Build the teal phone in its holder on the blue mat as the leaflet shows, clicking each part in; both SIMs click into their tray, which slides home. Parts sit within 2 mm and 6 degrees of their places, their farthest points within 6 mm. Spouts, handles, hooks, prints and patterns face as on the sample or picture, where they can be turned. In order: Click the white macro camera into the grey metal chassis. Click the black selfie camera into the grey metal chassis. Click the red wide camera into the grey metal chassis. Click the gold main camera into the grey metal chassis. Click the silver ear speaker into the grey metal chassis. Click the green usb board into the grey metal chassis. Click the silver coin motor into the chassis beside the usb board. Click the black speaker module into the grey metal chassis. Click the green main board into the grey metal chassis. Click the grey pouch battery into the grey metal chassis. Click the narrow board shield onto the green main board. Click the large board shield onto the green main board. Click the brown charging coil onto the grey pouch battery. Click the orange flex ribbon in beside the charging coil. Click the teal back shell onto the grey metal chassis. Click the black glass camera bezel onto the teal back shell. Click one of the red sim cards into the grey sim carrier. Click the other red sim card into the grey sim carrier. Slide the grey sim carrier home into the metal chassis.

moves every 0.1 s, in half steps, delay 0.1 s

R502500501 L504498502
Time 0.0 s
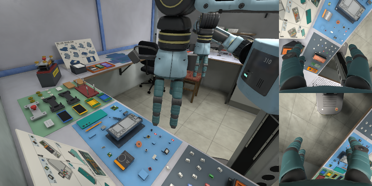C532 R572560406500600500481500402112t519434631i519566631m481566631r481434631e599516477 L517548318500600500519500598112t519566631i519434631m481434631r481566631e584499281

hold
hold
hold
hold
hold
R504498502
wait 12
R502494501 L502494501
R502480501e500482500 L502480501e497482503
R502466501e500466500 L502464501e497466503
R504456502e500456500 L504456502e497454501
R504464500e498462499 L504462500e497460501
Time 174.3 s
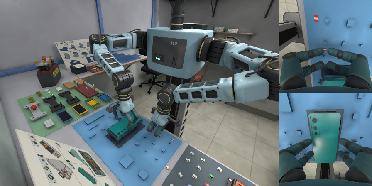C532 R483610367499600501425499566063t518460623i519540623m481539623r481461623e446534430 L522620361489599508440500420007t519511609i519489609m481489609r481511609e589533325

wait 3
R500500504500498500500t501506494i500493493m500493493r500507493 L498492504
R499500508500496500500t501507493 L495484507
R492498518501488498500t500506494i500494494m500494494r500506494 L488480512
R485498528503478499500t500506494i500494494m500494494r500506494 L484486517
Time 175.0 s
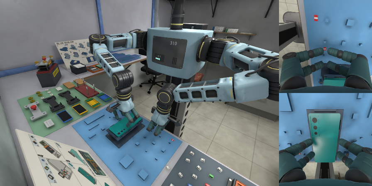C532 R483610367499600501425499566053t519466618i519535619m481534618r481466618e445534430 L521619361489599508440500420007t519511609i519489609m481489609r481511609e589533324

R479498543503466497500t500505495i500494495m500495495r500505495 L480504522
R471498555506458496500t500504496i500495496m500496496r500504496 L480522522
R468498562506452496500t500503497i500497497m500497497r500503497 L484532517
R465500565509450495500t500503497i500497497m500497497r500503497 L490532513
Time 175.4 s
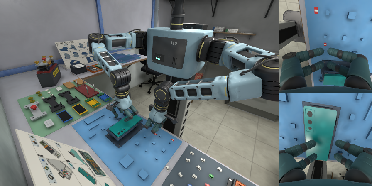C532 R480610374501600503414499550039t519473612i519528612m481528612r481472612e441533437 L518620364489599508440500420007t519511609i519489609m481489609r481511609e584534325

R464508567508448497500t500503498m500497498r500503498 L494524508
R465516565508448497500t500504499i500497498m500497498r500503498 L498516505
R465530563508448497500t500505500i500496499m500496499r500504499 L499510502
R466540562510450498500t500505500m500496500r500504500 L501506503
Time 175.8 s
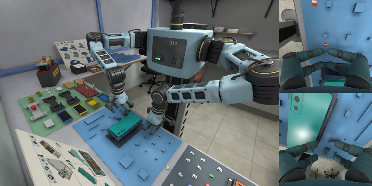C532 R474611383501600506404499527033t519476609i519525610m481525610r481475610e437533443 L517624365489599508440500420007t519511609i519489609m481489609r481511609e582536325

R469548554509456500500t500505500i500495500m500495500r500505500
R476546544506464501500t500505500i500495500m500495500r500505500
R484538530504476500500t500505500i500495500m500495500r500505500
R492526518502486501500t500505500i500495500m500495500r500505500
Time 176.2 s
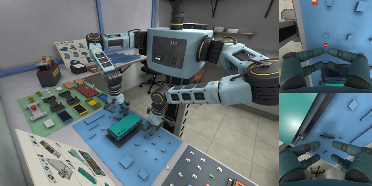C532 R469618392500599511400500501021t519483609i519520609m481519609r481480609e435536449 L517624365489599508440500420007t519511609i519489609m481489609r481511609e582536325

R496518509t500505500i500495500m500495500r500505500
R498512504500496500500t500505500i500495500m500495500r500505500
Rt500505500i500495500m500495500r500505500
R502504501500500500500t500505500i500495500m500495500r500505500
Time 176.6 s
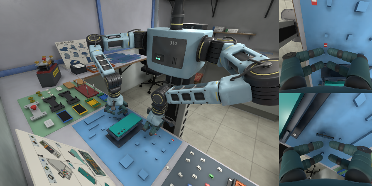C532 R468621394499599512400500495009t519489609i519514609m481514609r481486609e435537450 L517624365489599508440500420007t519511609i519489609m481489609r481511609e582536325

Rt500505500i500495500m500495500r500505500
Rt500504500i500495500m500495500r500505500
Ri500495500m500495500r500505500
Rt500502498i500497498m500497498r500503498
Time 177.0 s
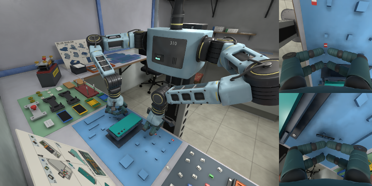C532 R468622394499599512400500494000t519495610i519508610m481507609r481493609e435538450 L517624365489599508440500420007t519511609i519489609m481489609r481511609e582536325

Rt500503498i500497497
Rm500498498r500502498
R501504503t500502499i500497498
R502512501499500502500
R502520501t500501499i500497498
R502520501498500504500
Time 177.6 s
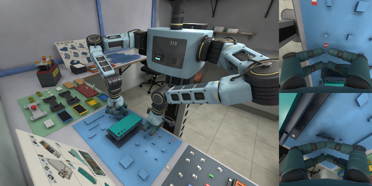C532 R468623394499599512400500495000t519496609i519508609m481506609r481493609e435538450 L517624365489599508440500420007t519511609i519489609m481489609r481511609e582536325

R501518503i500498498
R501514503
R501510503t500501499
R502508505500500500500
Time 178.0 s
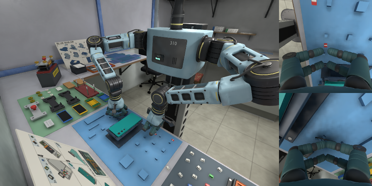C532 R468626394498599512400498495000t519495609i519508609m481506609r481493609e435540449 L517624365489599508440500420007t519511609i519489609m481489609r481511609e582536325

R502508510
R504510515e498500504
R505508518t500506495i500489492m500490492r500510492e499498502
R505506518t500511490i500482483m500482483r500518483
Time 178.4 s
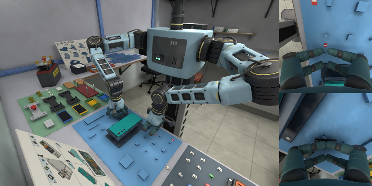C532 R468628396498599512400498495000t519496608i519508608m481506609r481494609e435540449 L517624365489599508440500420007t519511609i519489609m481489609r481511609e582536325

R503502512t500514486i500479478m500480478r500520478
Rt500512488i500482481m500482481r500518481
R503492503t500511491i500483484m500484484r500516484
R501486503t500503497i500492493m500493493r500507493
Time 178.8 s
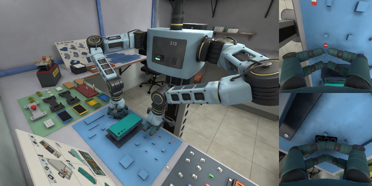C532 R469628397498599512400498495000t519497607i519506607m481505607r481495607e435539450 L517624365489599508440500420007t519511609i519489609m481489609r481511609e582536325

R501478503t500493501i500504500m500505500r500495500
R501474503t500489502i500509502m500510502r500490502
R502474501i500508502
R502478501r500494501
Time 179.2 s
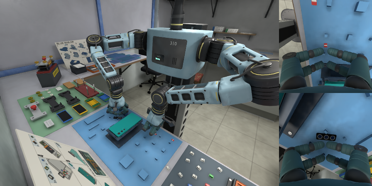C532 R469624397498599512400498495009t519487609i519512609m481512609r481488609e435538451 L517624365489599508440500420007t519511609i519489609m481489609r481511609e582536325

R502484501
Rm500501500
R501494503
hold
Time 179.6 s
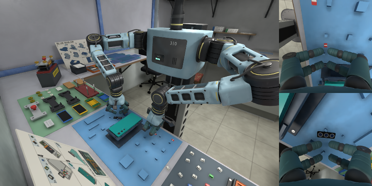C532 R469622397498599512400498495013t519485609i519514609m481515609r481485609e434537451 L517624365489599508440500420007t519511609i519489609m481489609r481511609e582536325

hold
hold
R502494501502506501500
R503486499502514501500
R505476498506536501500
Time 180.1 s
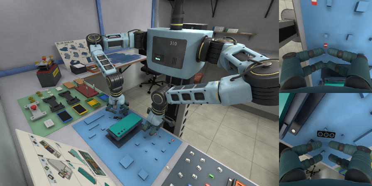C532 R469622397498599512400498497013t519485609i519514609m481515609r481485609e434537451 L517624365489599508440500420007t519511609i519489609m481489609r481511609e582536325

R508470497510562498500
R511472496513592495500
R512478492517612492500
R512486488516624488500e498506504
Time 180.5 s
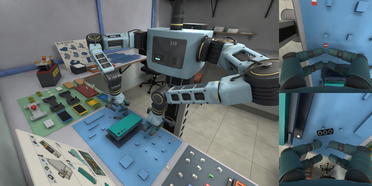C532 R471617397507598518408499539013t519485609i519514609m481515609r481485609e434537451 L517624365489599508440500420007t519511609i519489609m481489609r481511609e582536325

R511494485515630485500e495510515 Le495496502
R507500484514632484500
R504506482511630481500
R499518482506618481500
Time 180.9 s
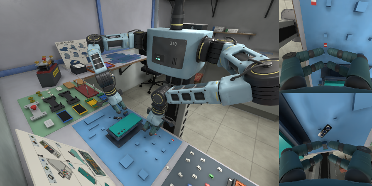C532 R472617394527595513458500591013t519485609i519514609m481515609r481485609e434538455 L517624365489599508440500420007t519511609i519489609m481489609r481511609e581536325

R498526486503600484500
R498528490501572487500
R500522496499544493500
R501516498499522497500
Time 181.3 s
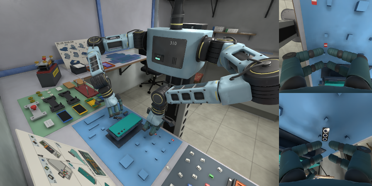C532 R472621391538593499504500600013t519485609i519514609m481515609r481485609e433542461 L517624365489599508440500420007t519511609i519489609m481489609r481511609e581536325

R500512500
hold
R502506501
hold
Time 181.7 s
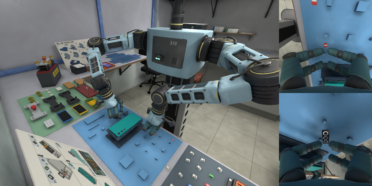C532 R472623391538592497508500600013t519485609i519514609m481515609r481485609e433543461 L517624365489599508440500420007t519511609i519489609m481489609r481511609e581536325

hold
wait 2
R501508503498500499500
R501516503
R500522504499500497500
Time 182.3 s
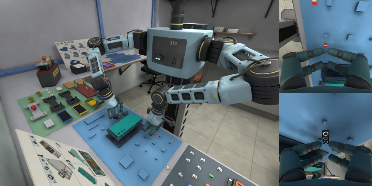C532 R472623391538592497508500600013t519485609i519514609m481515609r481485609e433543461 L517624365489599508440500420007t519511609i519489609m481489609r481511609e581536325

R501520503
R501516503
R502512501
hold
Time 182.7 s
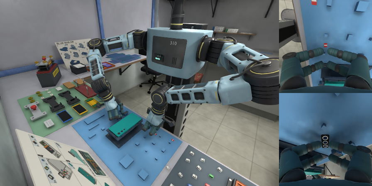C532 R472627391539592497508500600013t519485609i519514609m481515609r481485609e433545461 L517624365489599508440500420007t519511609i519489609m481489609r481511609e581536325

Rt500505500i500495500m500495500r500505500
hold
Rt500505500i500495500m500495500r500505500
Rt500500499i500499500m500495500r500505500
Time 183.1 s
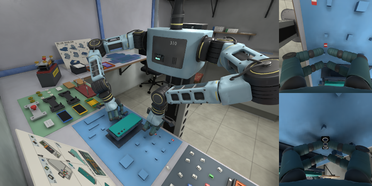C532 R472627391539592497508500600007t519489610i519512610m481511609r481489609e433545461 L517624365489599508440500420007t519511609i519489609m481489609r481511609e581536325

Rt500500499i500500499m500495500r500505500
Rm500495500r500505500 L500500500
Rt500502499i500497498m500499499r500501499
Rt500504497i500494496m500497496r500503496
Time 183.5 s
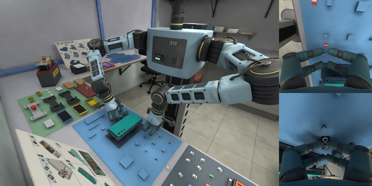C532 R472628391539592497508500600007t519488609i519512609m481506610r481493610e433545461 L517624365489599508440500420007t519511609i519489609m481489609r481511609e581536325

Rt500506496i500491494m500494494r500506494
hold
Rt500505498i500493496m500497498r500503498
R501498503t500503498i500495497m500499499r500501499
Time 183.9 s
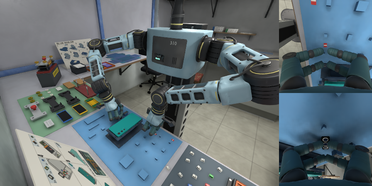C532 R472627391539592497508500600007t519489609i519512609m481506608r481494607e433545461 L517624365489599508440500420007t519511609i519489609m481489609r481511609e581536325

R501494503
R501492503r500501499
R502486501
R502474501
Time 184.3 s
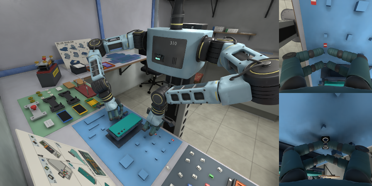C532 R472627391539592497508500600007t519489609i519512609m481506608r481493608e433545461 L517624365489599508440500420007t519511609i519489609m481489609r481511609e581536325

R503462499
R506450492500492500500
R510444478500482500500e502474470
R519442447499458502500
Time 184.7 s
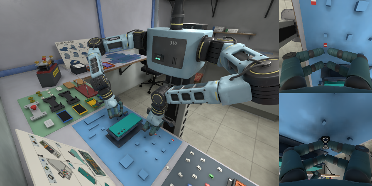C532 R472622391539592497507501600007t519489609i519512609m481506608r481493608e433543462 L517624365489599508440500420007t519511609i519489609m481489609r481511609e581536325

R528444416499436502500
R538454390500416500500
R542466374500408500500t500504498i500494496m500498498
R542480374500406500500i500493496m500497498r500503498
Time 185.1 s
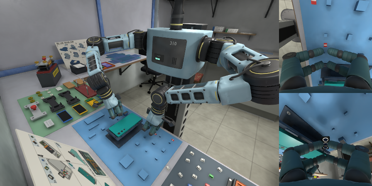C532 R475613380538592508477501597007t519489609i519512609m481506608r481493608e436540446 L517624365489599508440500420007t519511609i519489609m481489609r481511609e581536325

R541490383499410502500t500505497i500492495m500496497r500504497
R533494410499430502500
R524498441497452501500t500506496i500491494m500495496r500505497
R510502472497476501500i500490493r500505496
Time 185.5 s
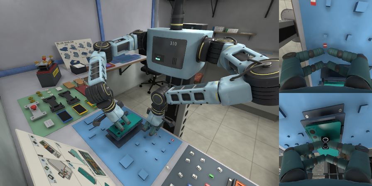C532 R482611359529592528431500572007t519489609i519512610m481506607r481494607e459543417 L517625365489599508440500420007t519511609i519489609m481489609r481511609e581536325

R502506490
Rt500505496i500492494m500496497r500504497
R499506502t500504498i500494496m500498499r500501499
Rt500503498i500495497m500499500r500501500
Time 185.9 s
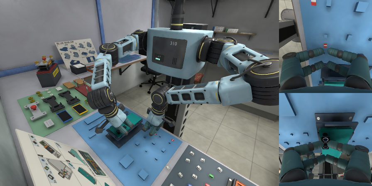C532 R482611357526592529426500567007t519489609i519512609m481506607r481494607e462543416 L517624365489599508440500420007t519511609i519489609m481489609r481511609e581536325

Rr500501500
Rm500499499
hold
hold
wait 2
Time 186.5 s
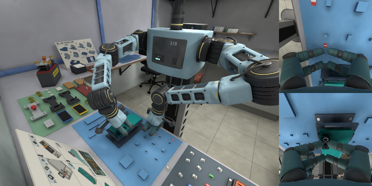C532 R482612356526592528426500567007t519489609i519512610m481506608r481493608e462544416 L517625365489599508440500420007t519511609i519489609m481489609r481511609e581536325

R500498504
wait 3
R500502504500498500500 L501492503
R501504503503498499500 L502486501
R501506503 L508478497
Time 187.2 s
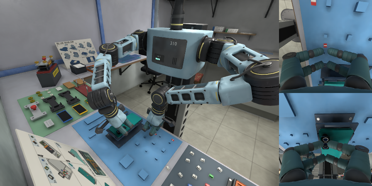C532 R482612357526592528426500567007t519489609i519512610m481506608r481493608e462543416 L517624365489599508440500420007t519511609i519489609m481489609r481511609e581536325

R499506502 L515476491
R499506502 L520480485
Rt500502498i500496497m500499499r500501499 L523486484
Rt500501500i500499500 L520492485
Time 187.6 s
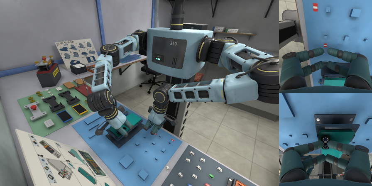C532 R482613356527592530425500566007t519489609i519512610m481506608r481493608e463544415 L519621363489599508440500420007t519511609i519489609m481489609r481511609e585534325

Rt500499500i500501500m500501500r500499500 L516496489
R500496504t500496500i500504500m500503500r500497500 L510498493
R500494504t500495500i500505500m500504500r500496500
R500490504t500498500i500502500m500506501r500494501
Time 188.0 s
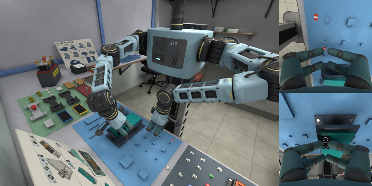C532 R482613356526592530425500566012t519486609i519514610m481508608r481491608e463544415 L521620361489599508440500420007t519511609i519489609m481489609r481511609e589534325

R500488504499498502500t500503500i500497499m500501501r500499501
R502488505492500508500t500503498i500496497m500497499r500503499
R503488508483500514500t500504500i500495500m500499501r500501501
R504494511470500524500t500502499i500497499m500498499r500502499
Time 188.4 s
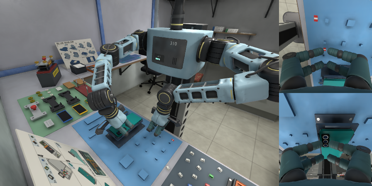C532 R482612356524593528425499566009t519487608i519513608m481510608r481490608e460543416 L522620360489599508440500420007t519511609i519489609m481489609r481511609e589534325

R505502513461500533500t500502501i500498501m500501501r500499501
R508510512462500531500
R509516510467500525500
R506514507478500514500
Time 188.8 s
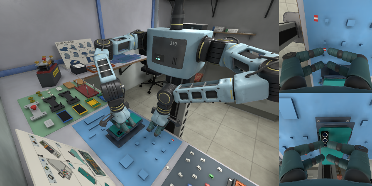C532 R483612357510599512425499566005t519490609i519510609m481510609r481490609e454538421 L521620361489599508440500420007t519511609i519489609m481489609r481511609e589534325

R503512503
R501514503497500503500
R501520503
R501524503
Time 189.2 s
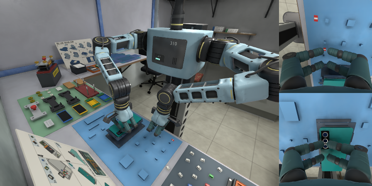C532 R483615358503600502425501566004t519490609i519510609m481510609r481490609e451537423 L522620361489599508440500420007t519511609i519489609m481489609r481511609e589534324

R499526502
R498528504i500501501
R498528504t500498502
R498526505i500503504
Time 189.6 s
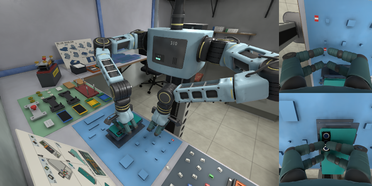C532 R484617357502600501425501566000t519492606i519508606m481510609r481490609e452538423 L522620361489599508440500420007t519511609i519489609m481489609r481511609e589534324

R498524505t500496504
R498512505t500496505i500504506
R498502505t500495506i500505507
R498492505i500506507
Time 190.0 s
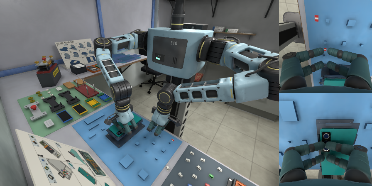C532 R483617357502600501425501566000t519492606i519507605m481509608r481490608e452538423 L522620361489599508440500420007t519511609i519489609m481489609r481511609e589534325

R498482504t500495507i500507508
R498478504t500495505
R501478503t500496504
R501480503t500501499i500501500
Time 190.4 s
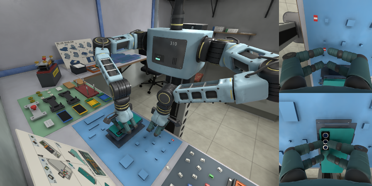C532 R483615357503600502425500566010t519487612i519513613m481510609r481489609e451537423 L521620360489599508440500420007t519511609i519489609m481489609r481511609e589534325

R500484504t500503497i500498497
R500488504i500497496
hold
Rt500501499
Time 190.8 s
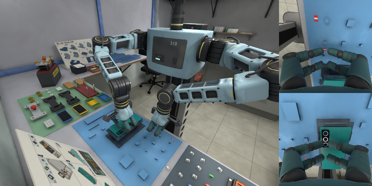C532 R483612358503600503425500566007t519489610i519512611m481510609r481489609e451536423 L522620361489599508440500420007t519511609i519489609m481489609r481511609e589534325

Ri500499499
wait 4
L498500504
hold
hold
hold
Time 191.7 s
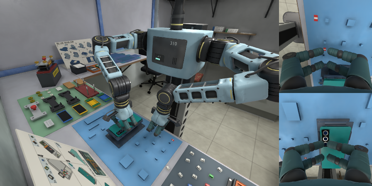C532 R483612358503600503425500566005t519490609i519511609m481510609r481489609e451536423 L521620361489599508440500420007t519511609i519489609m481489609r481511609e589534325

hold
R500492515t500494500i500505500m500506500r500495500 L498492504
R503488534 L495484507
R503484578497500501500t500496500 L490480513
R502490619m500502500e442466571 L483484519e478492501
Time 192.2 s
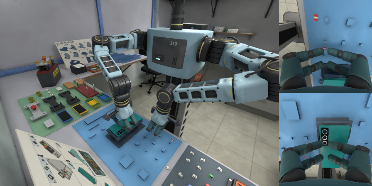C532 R483611359503600503425500566012t519485609i519514609m481514609r481486609e450535425 L521619361489599508440500420007t519511609i519489609m481489609r481511609e589533325

R504504655497500501500e435470592 L480502522e466500498
R505524673499500502500 L478520521e461508500
R507542676499502502500 L484534517e462512501
R508552665 L488534512
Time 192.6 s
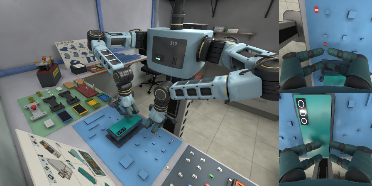C532 R484612384501600500425501566015t519484609i519516609m481516609r481485609e438530442 L518620364489599508440500420007t519511609i519489609m481489609r481511609e583534325

R508548630 L494526508
R506540590502500501500 L498516504
R505526548 L502510501
R504518521
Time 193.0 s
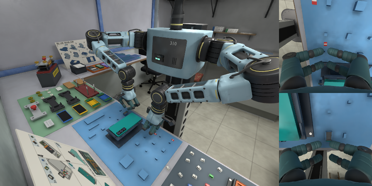C532 R485620404500600499425501567015t519484609i519516609m481516609r481485609e434533452 L516624365489599508440500420007t519511609i519489609m481489609r481511609e581535325

hold
R501506503500500500500
L501500503
hold
